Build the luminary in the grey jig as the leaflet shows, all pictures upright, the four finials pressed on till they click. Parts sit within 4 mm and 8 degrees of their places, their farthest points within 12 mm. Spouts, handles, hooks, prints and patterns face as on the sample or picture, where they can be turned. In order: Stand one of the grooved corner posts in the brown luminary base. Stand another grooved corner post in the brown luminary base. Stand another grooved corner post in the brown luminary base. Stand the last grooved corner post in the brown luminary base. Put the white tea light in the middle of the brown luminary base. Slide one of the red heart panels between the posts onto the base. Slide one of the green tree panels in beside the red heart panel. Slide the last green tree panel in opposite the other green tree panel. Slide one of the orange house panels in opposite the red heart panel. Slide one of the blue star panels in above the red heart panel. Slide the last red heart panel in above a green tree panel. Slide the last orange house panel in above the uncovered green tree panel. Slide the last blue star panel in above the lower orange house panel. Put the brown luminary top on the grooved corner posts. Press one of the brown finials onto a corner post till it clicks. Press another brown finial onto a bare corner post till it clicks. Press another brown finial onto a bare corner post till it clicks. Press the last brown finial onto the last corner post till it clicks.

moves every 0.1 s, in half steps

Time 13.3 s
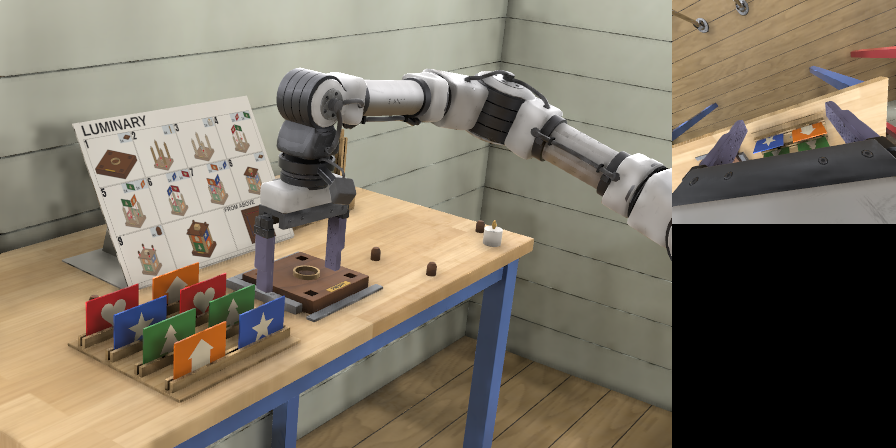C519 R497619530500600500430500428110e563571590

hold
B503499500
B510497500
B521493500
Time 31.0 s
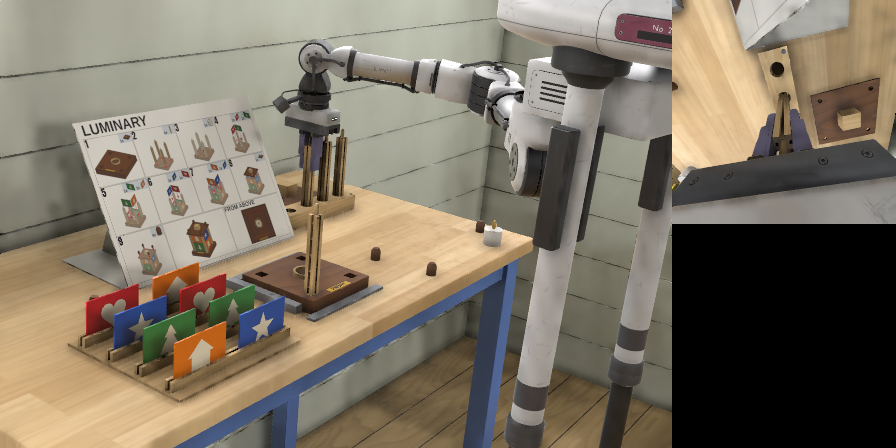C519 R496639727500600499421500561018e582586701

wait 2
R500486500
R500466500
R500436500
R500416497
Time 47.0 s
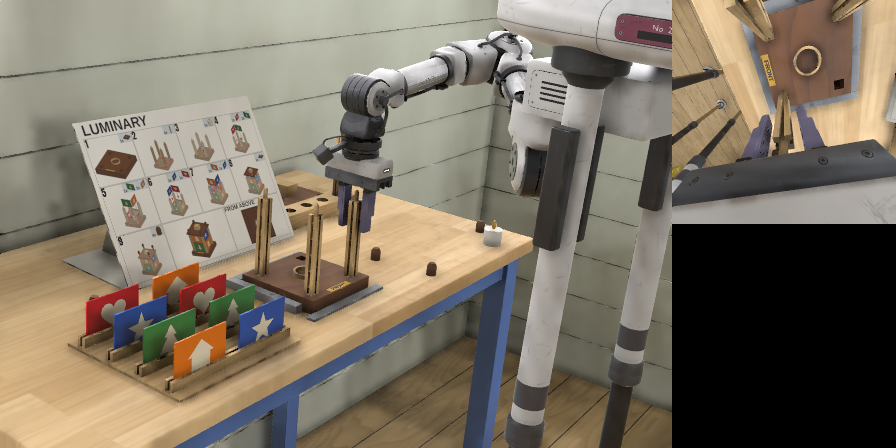C519 R518639638500600500421500561036e585570698

R500486500
R500466500
R500436500
R500414500500500500504
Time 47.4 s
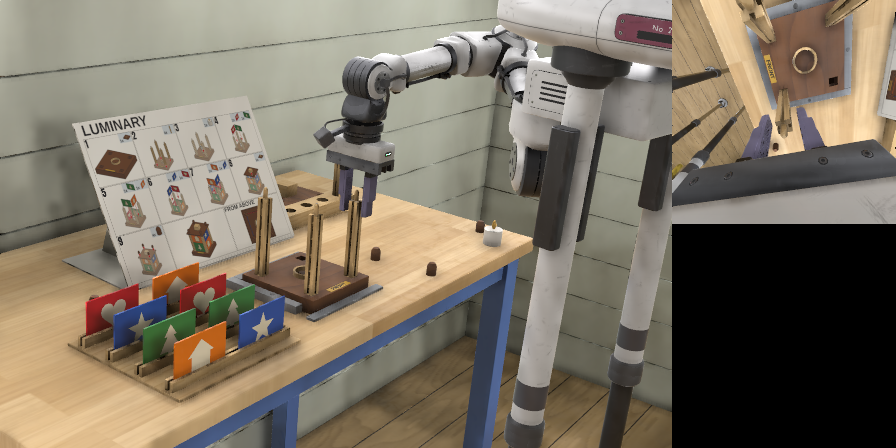C519 R518629638499600500421500561036e586567697

R500402500
R500404506
R498426523
R497456548
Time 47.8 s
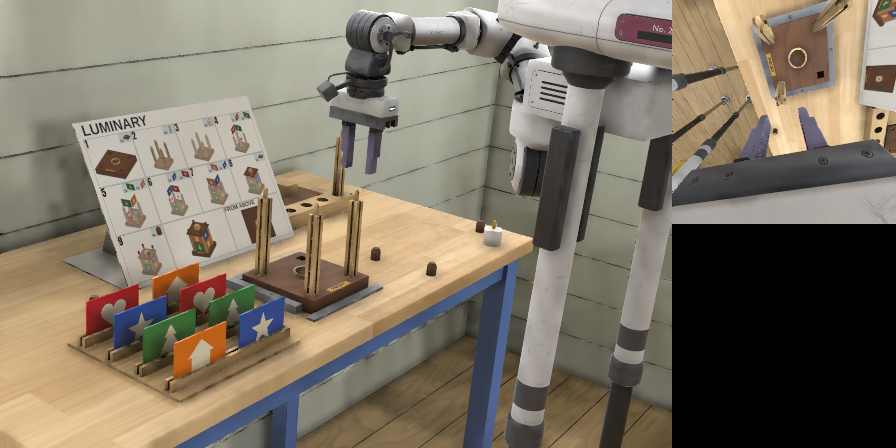C519 R518612641499600500421500561040e590560695

R496482577
R494496599
R495504611
R495506614
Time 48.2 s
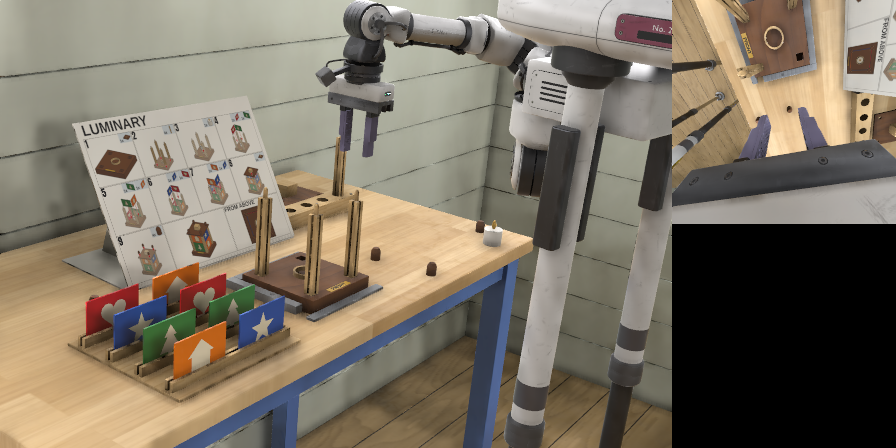C519 R517611662500600499421500561040e598566697

R492504614
R494504612
R494504612
R495504614
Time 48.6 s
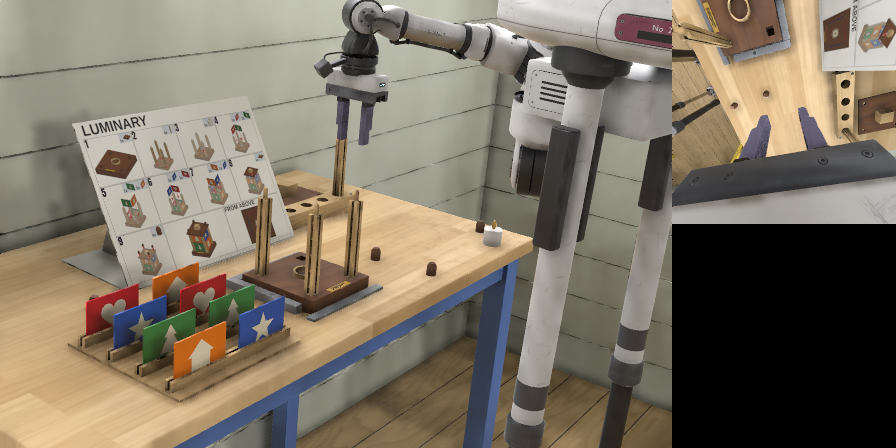C519 R516612686500600499421500561040e603571698

R492502614
R494504612e497498500
R492504611e496482496
R494502612e486486498
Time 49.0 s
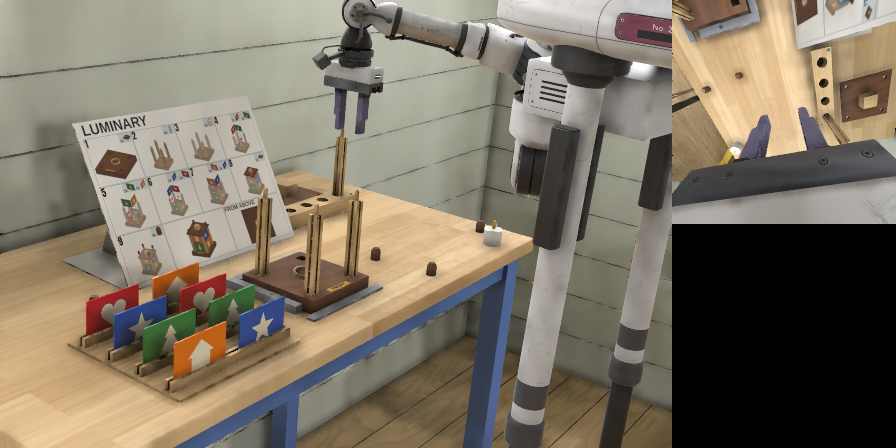C519 R515612709500600499421501561040e603571698

R492502614501498501500
R492504614
R491504612
R492504611
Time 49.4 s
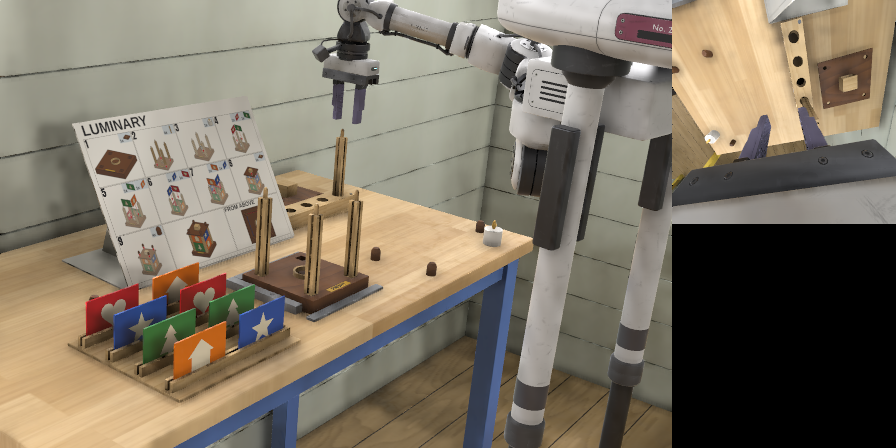C519 R514613733500600499420501561040e596573699

R492508600
R493516583
R494522551
R494526524
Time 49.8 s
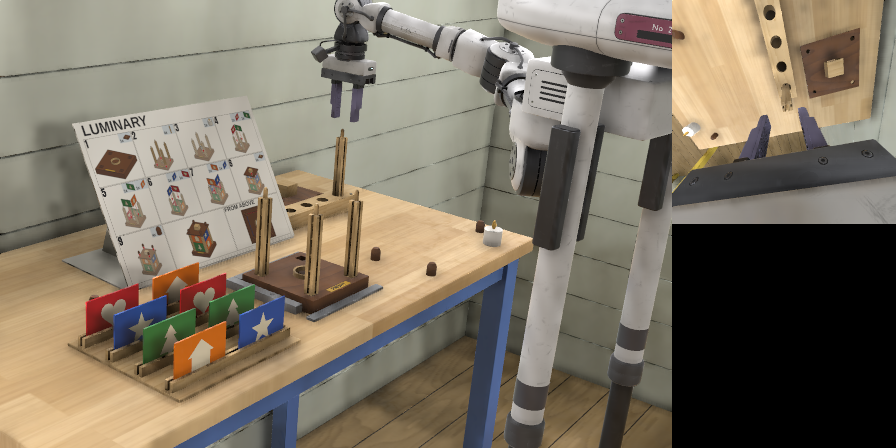C519 R513617748500600499420501561040e587575700

R496518507
hold
hold
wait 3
R499500499
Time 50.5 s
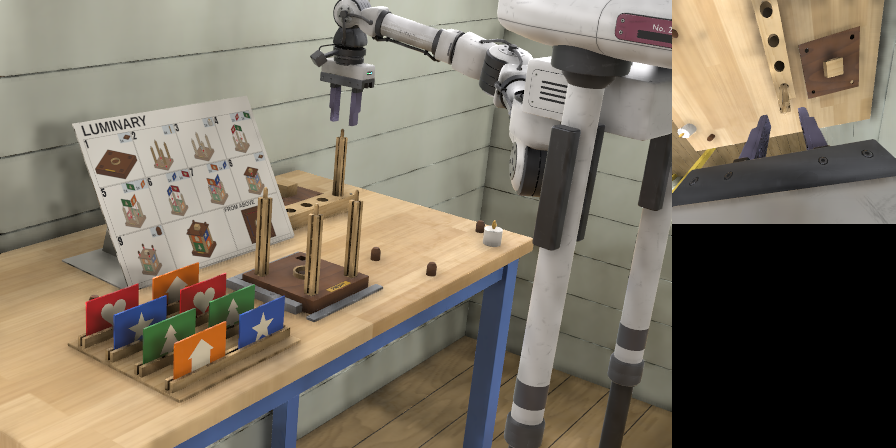C519 R513618748500600499420500560040e587576700

hold
hold
hold
R500510500
R500524500501502501500
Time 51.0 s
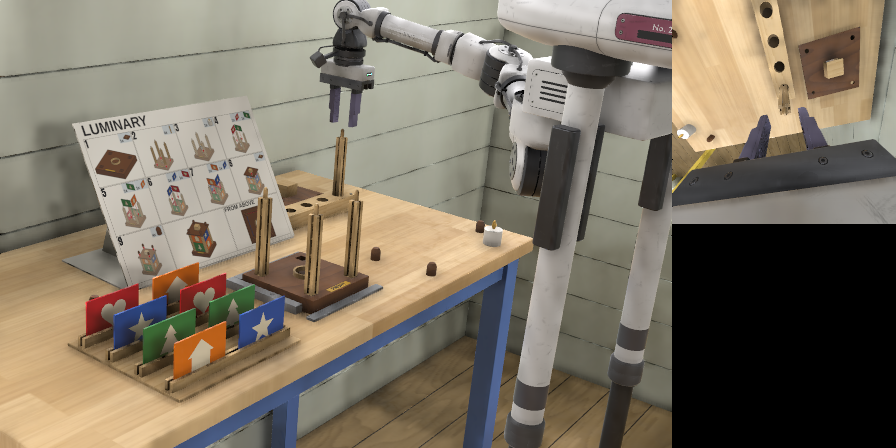C519 R512620748499600500420500561040e587576700

R500548503
R500564503501502499500
R500572500
R500568500
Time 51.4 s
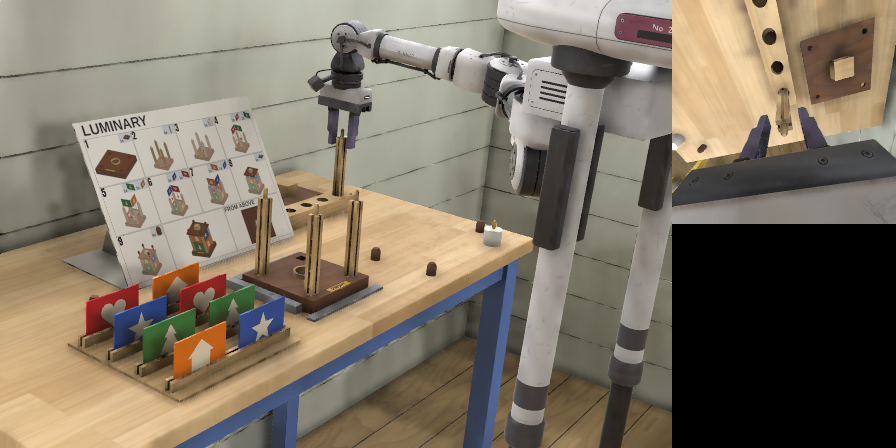C519 R512633748500600500421500561040e589582701

R500550500
R500532500
hold
R500506500
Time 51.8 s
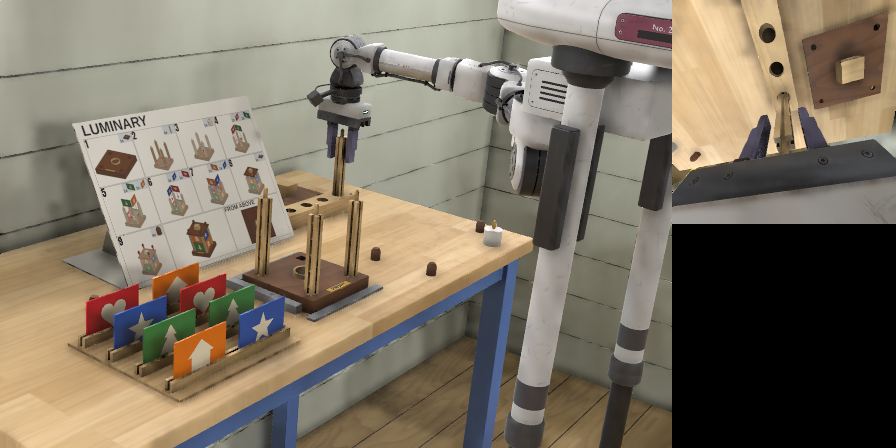C519 R512639748500600500421500562040e590586702

R500500500
R500500500500500500460
hold
hold
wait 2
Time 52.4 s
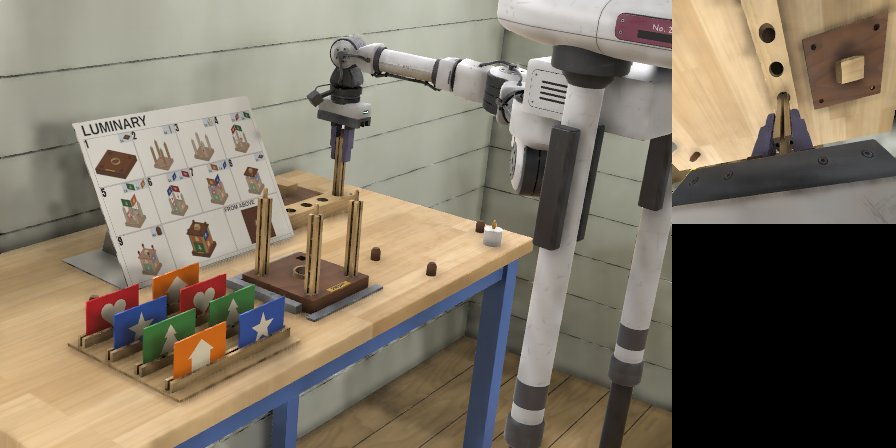C519 R512639748500600500421500562018e590586702

hold
hold
hold
R500484500
R500466500
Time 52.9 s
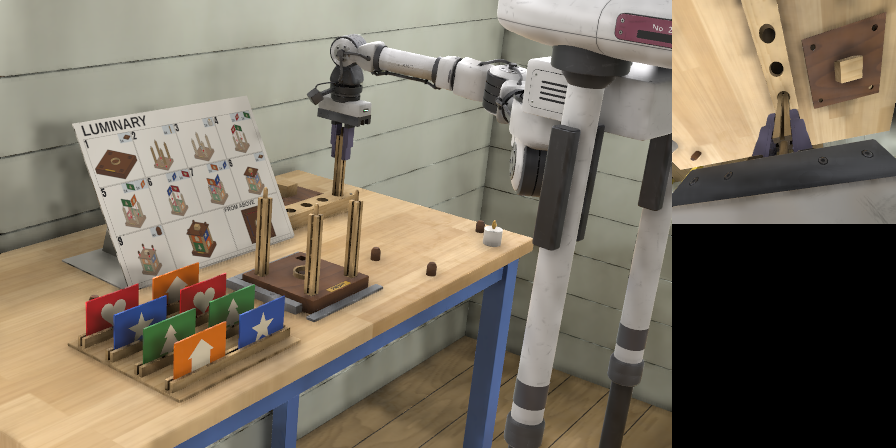C519 R512637749500600500421500562018e590585702

R500436500
R500416497
R499414489
R496434475
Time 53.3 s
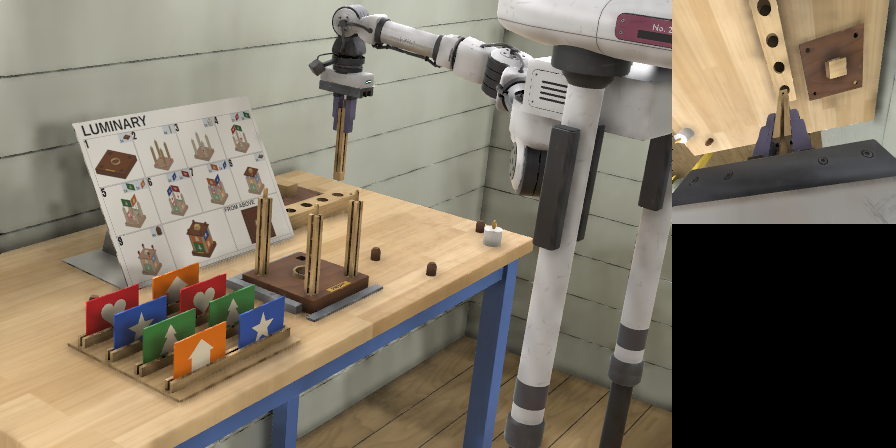C519 R512621747500600501421499562018e588578700

R490466445
R485492417
R483506399
R481508392
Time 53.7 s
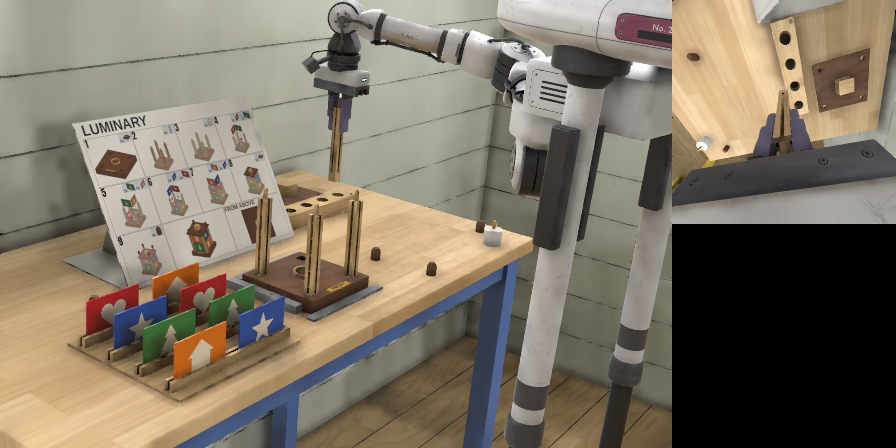C519 R509619729500600501421499562018e593575700

R481510389
R479510388497498500500
R481510386
R481510386
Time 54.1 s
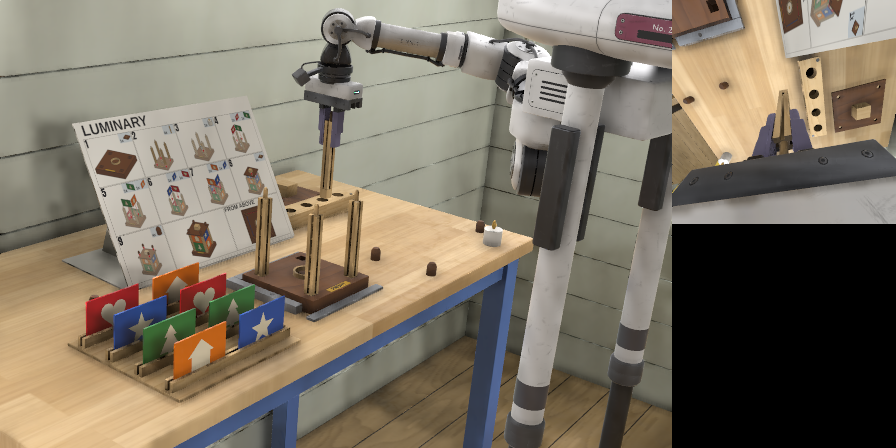C519 R505621706500600501421500561018e595574699

R479510388
R479510388
R481510389
R481510389
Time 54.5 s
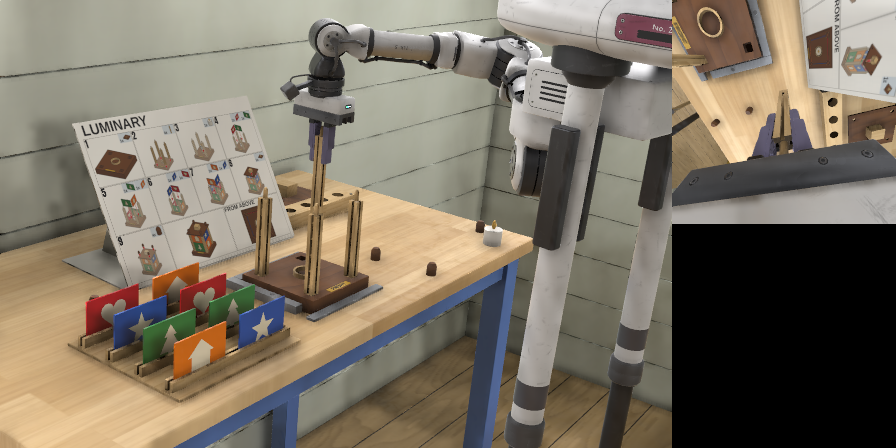C519 R501623682500600500421499561018e590572699

R481508389
R480508391
R482514400
R487520416
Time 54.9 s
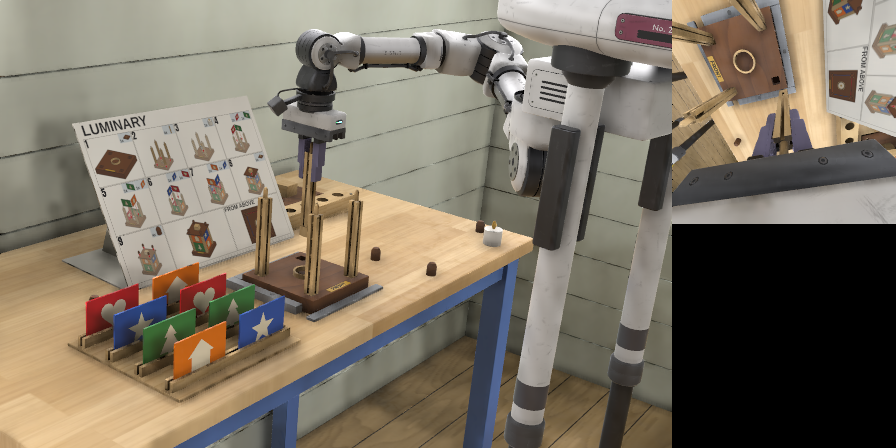C519 R497626660500600500421499561018e580570698

R493526448
R496528478
R498520493
hold
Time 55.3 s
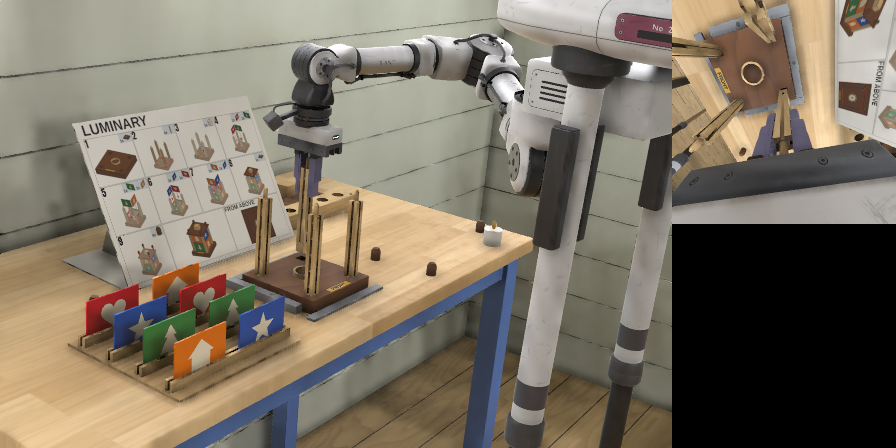C519 R496630655500600500421500561018e576571697

hold
hold
R499506501501500499500
R499514501
R500516500
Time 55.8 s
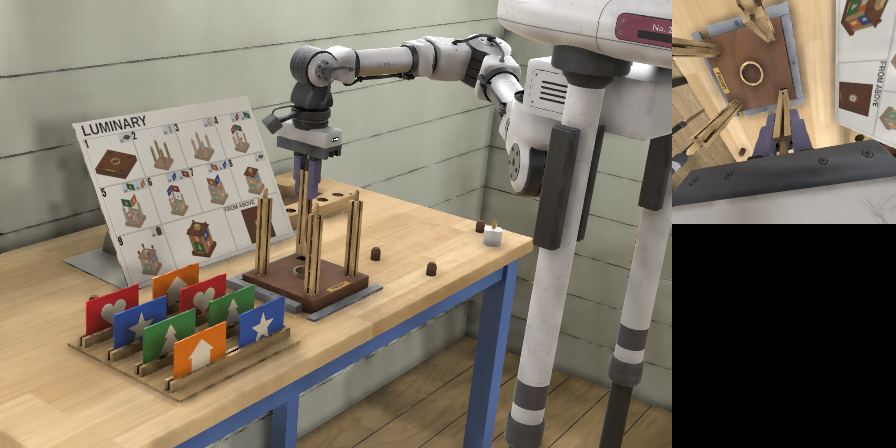C519 R496632655500600501421500561018e575572697

R500514500
R500514500
R500516500
R500520500
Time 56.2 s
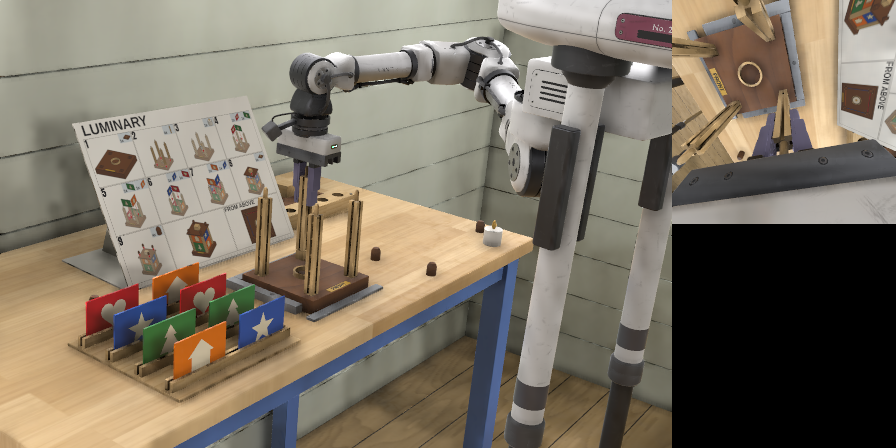C519 R496635655500600501421500561018e575573698

R500522500
R500524500
R500524500
R500518500
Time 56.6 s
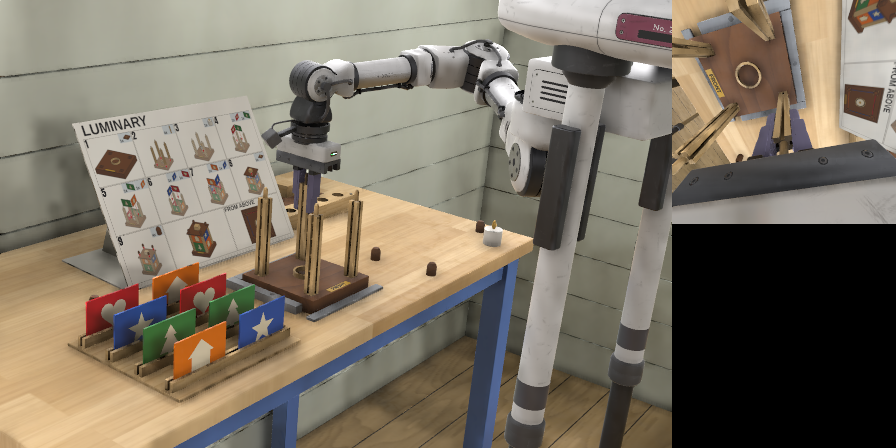C519 R496638655500600501421500561018e575575698

R500512500
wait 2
R500504500500500500518
R500500500
hold
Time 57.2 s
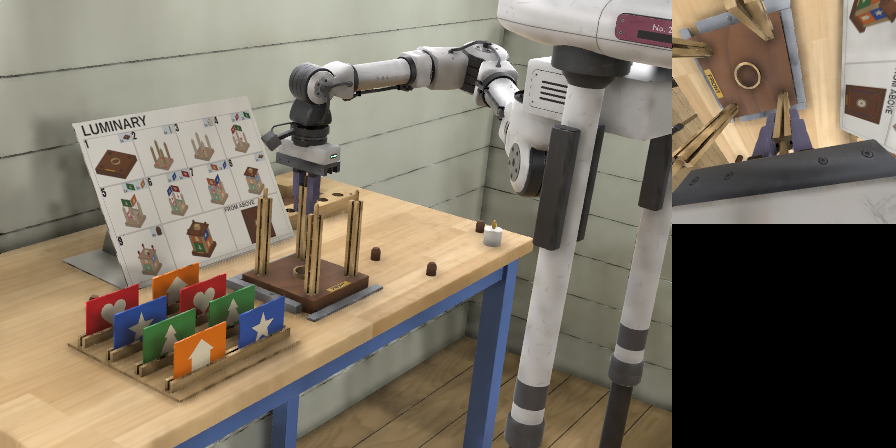C519 R496639655500600501421500561018e575575698

hold
hold
hold
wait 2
R500484500
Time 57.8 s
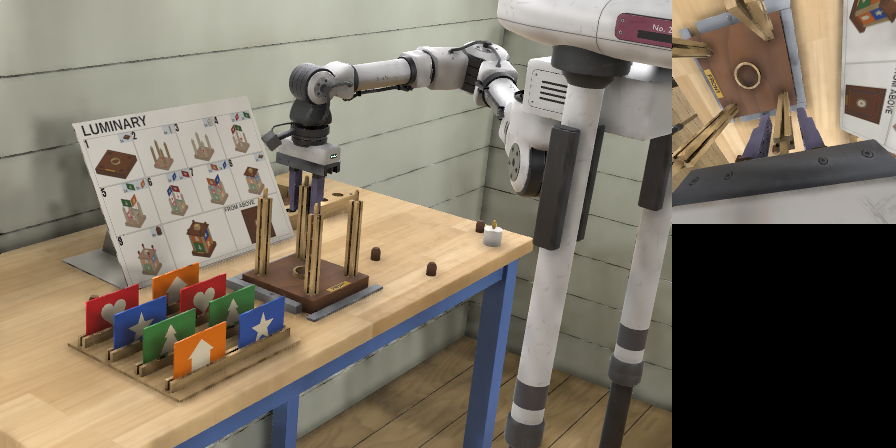C519 R496639655500600501421500561036e575575698

R500464500
R500434500
R500410500500500500529
R500400500
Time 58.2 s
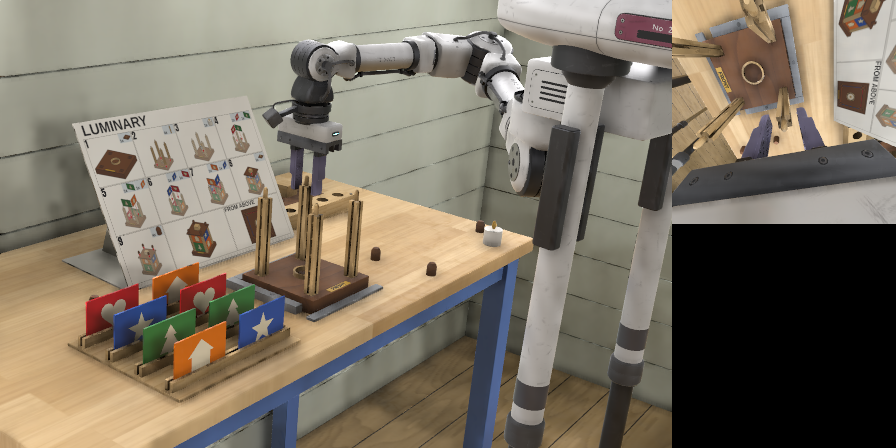C519 R496626655500600501421500561036e576569697

R504406501
R520438510
R539474522
R563510537
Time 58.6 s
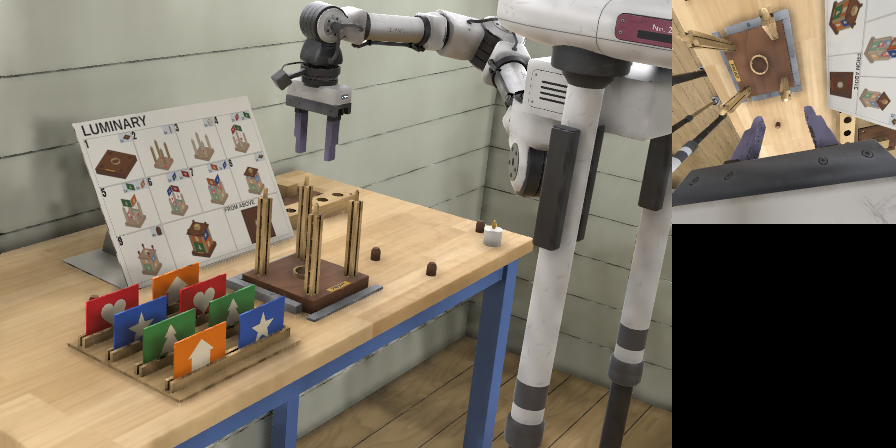C519 R498612657500600501421500561055e581564695

R582530546
R594538551
R595538553
R594540554
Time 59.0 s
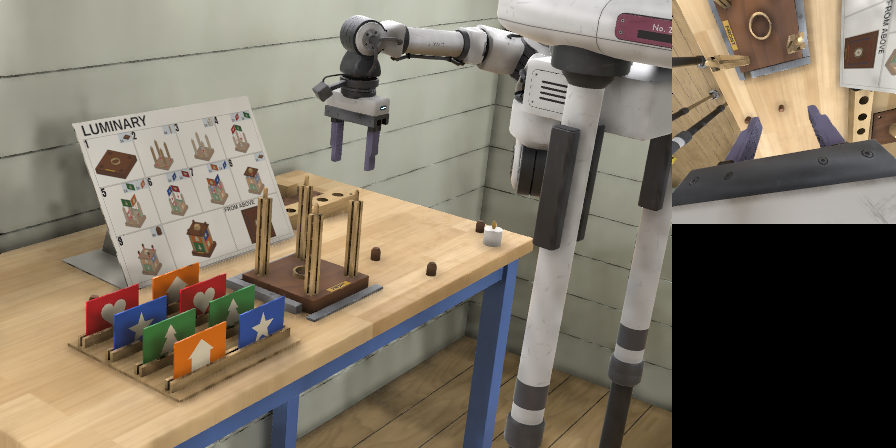C519 R518619668500600501421499561065e603570698

R595540553
R595540553
R595538553
R595538553
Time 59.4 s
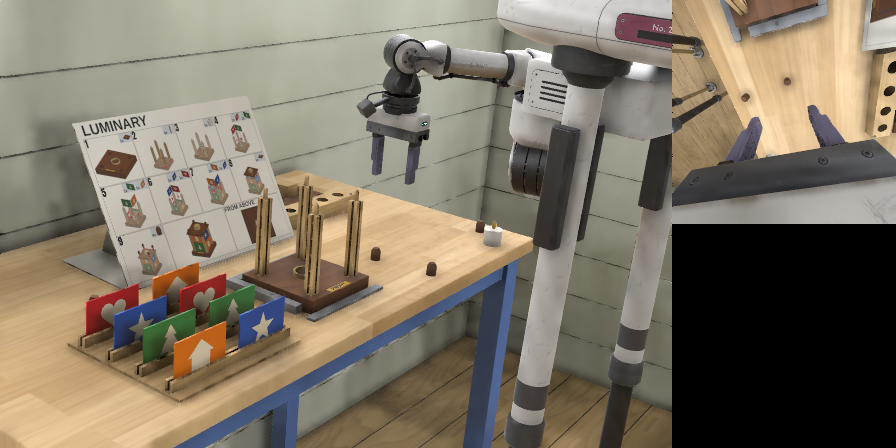C519 R538628679500600500421499561065e627579693

R595540553
R595540553
R595538553e589550443
R595538553500500500500e584544436
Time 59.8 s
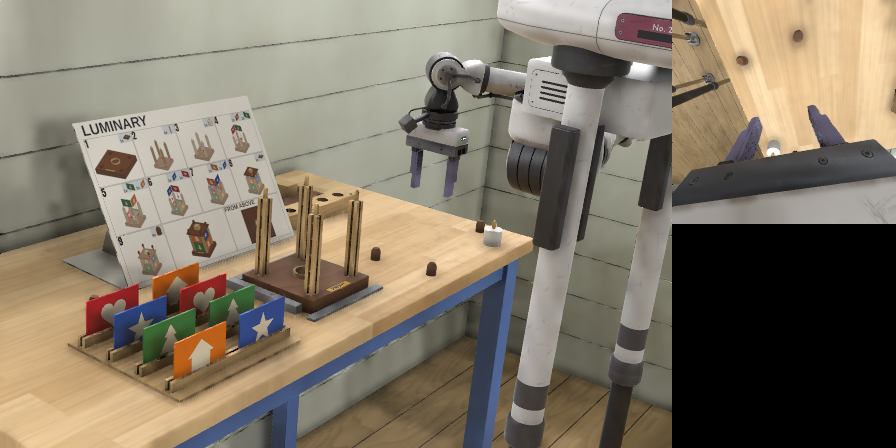C519 R559636690500600500421500561065e648589682

R594538554e576536433
R597538554e564532434
R595538553
R591538551
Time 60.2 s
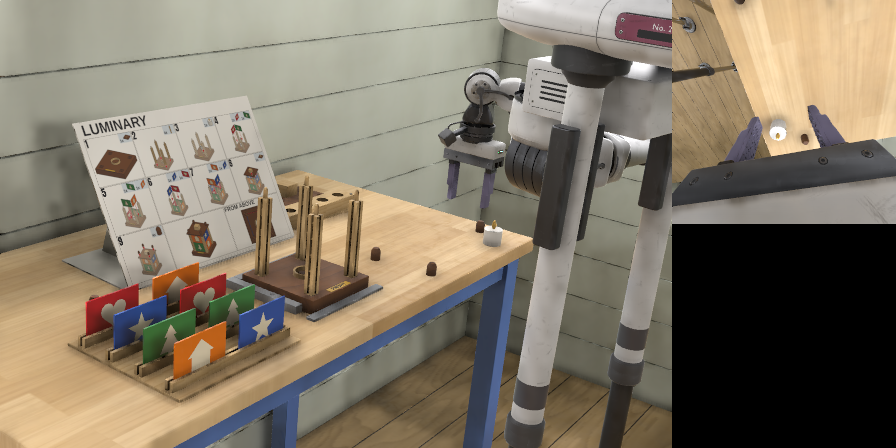C519 R579644701499600500421499561065e662597668

R583536548
R564526536
R541516523
R519506512
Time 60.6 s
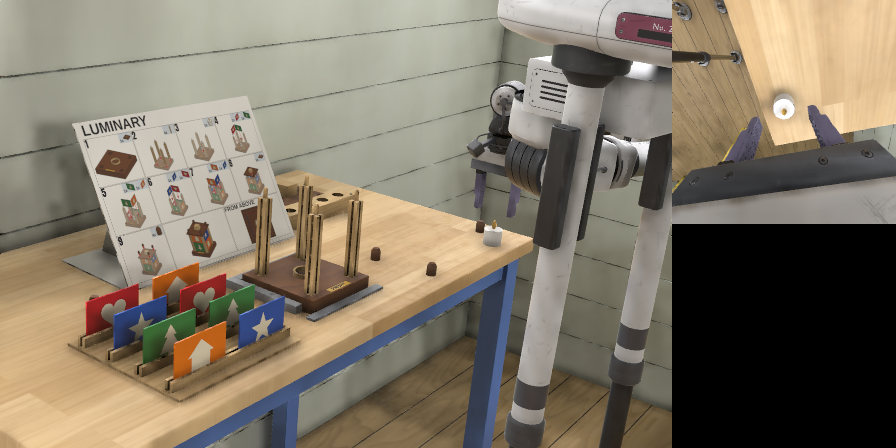C519 R593650709499600500421499561065e668600659

hold
hold
hold
R497514500
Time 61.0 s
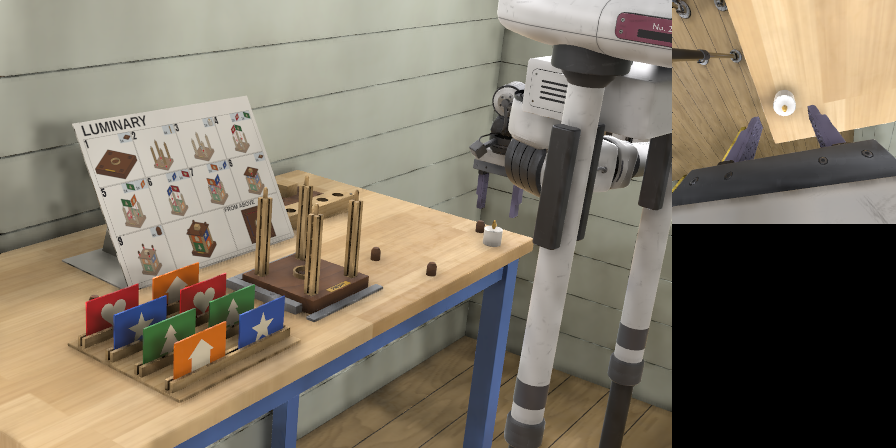C519 R593650709500600500421499561065e668600659

R497530500
R497550500
R499562499
R500554500
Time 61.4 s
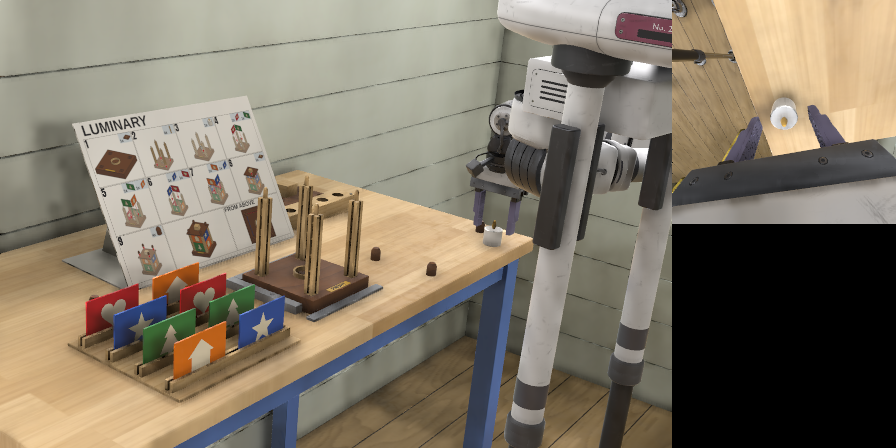C519 R593661709500600500421500561065e668604659

R500536500
R500518500
hold
hold
R500500500500500500470
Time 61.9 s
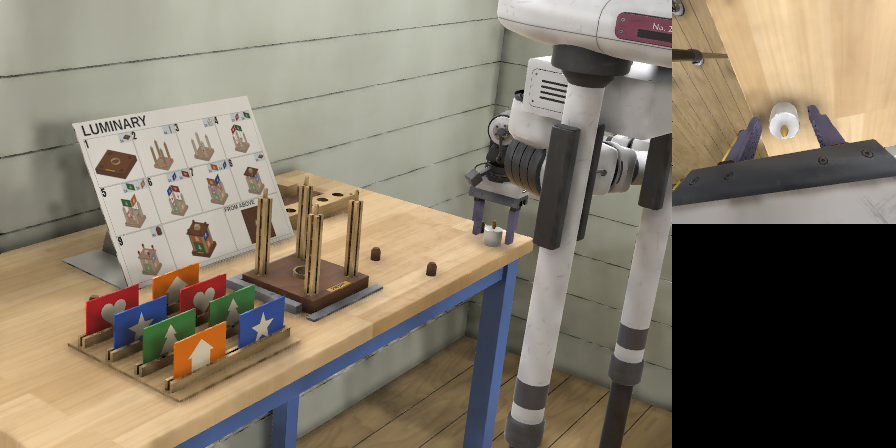C519 R593665709500600500421500561065e668607658

hold
hold
hold
hold
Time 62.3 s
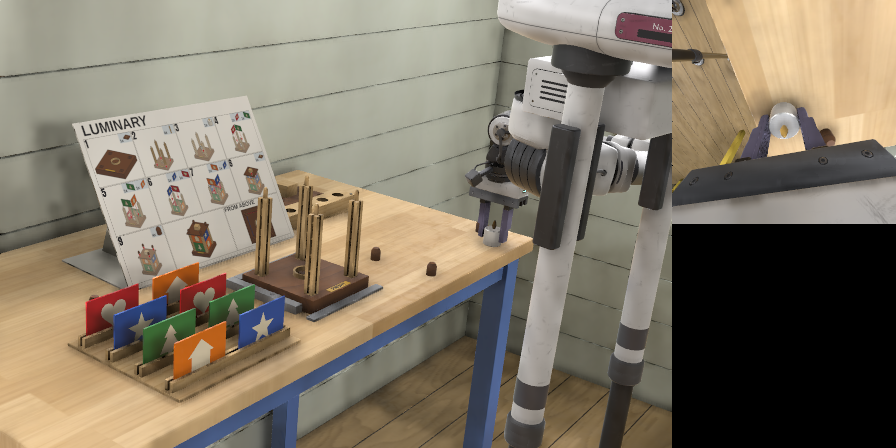C519 R593665709500600500421500561037e668607658

hold
hold
R500498500500500500497
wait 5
R500486500
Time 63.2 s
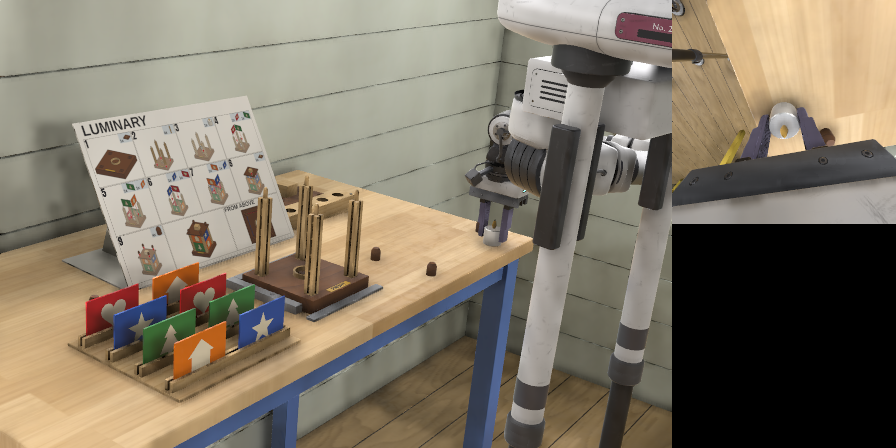C519 R593664709500600500421500561037e668607658

R499468499e500490503
R493446496e499480507
R482434490e492470515
R459440474e486472525
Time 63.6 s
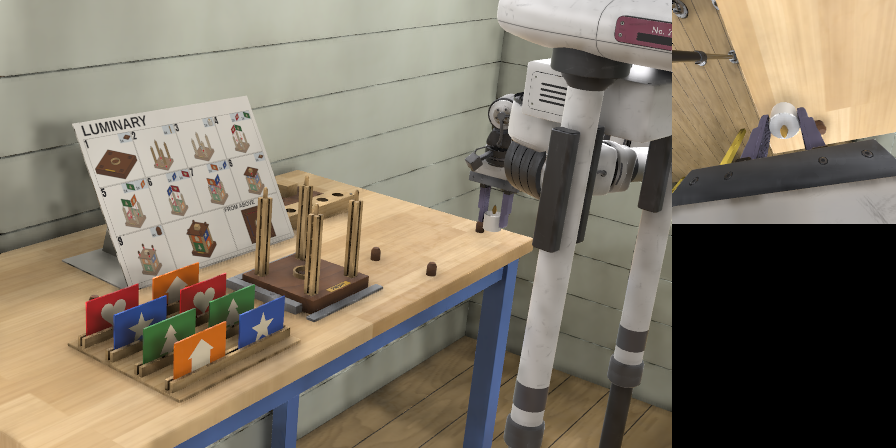C519 R591654708500600500420500561037e668602660

R434456457
R418468445
R412468443
R410466441
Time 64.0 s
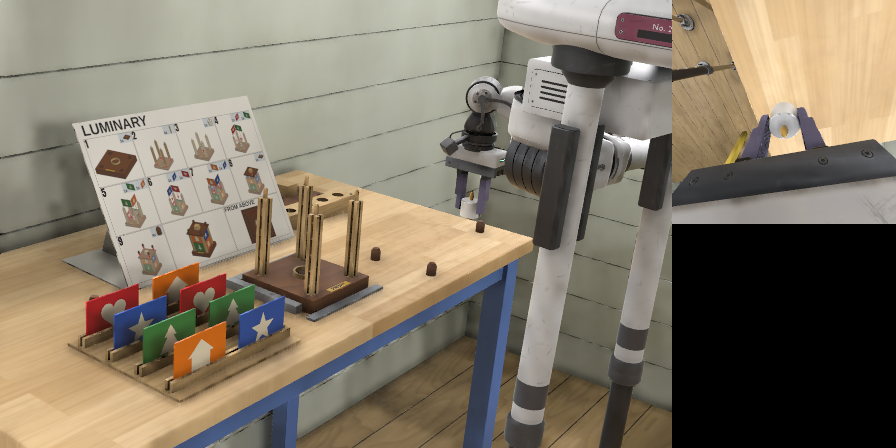C519 R575646698500600501421500561037e661597669

R409468440
R409468443
R410468441
R410466441
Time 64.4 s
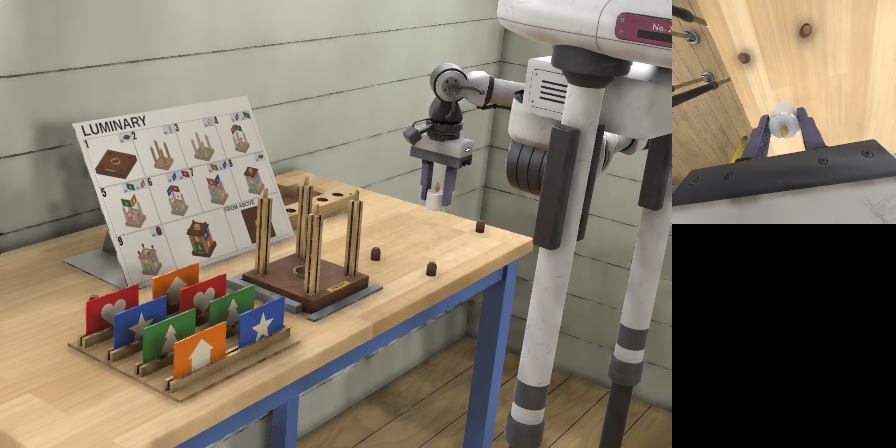C519 R556639686500600501421500561037e646591684

R409466440
R410466441
R410468441
R412468440
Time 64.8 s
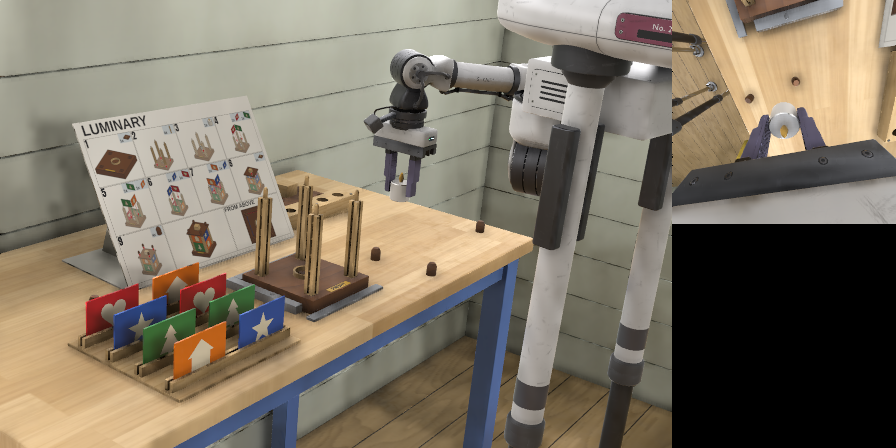C519 R537632673500600501421500561037e624583695

R413468436
R415466433e384468519
R419466428
R424466426
